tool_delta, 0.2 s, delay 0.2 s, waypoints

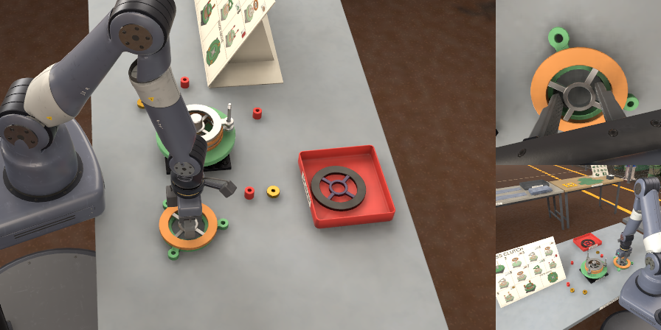R -56 1452 1041, 0 100 -1, 13 -1 -99, 48. Base. Camera 2277, 4 77 64, 100 -5 0

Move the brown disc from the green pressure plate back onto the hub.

R500500500500500499484 B501499500
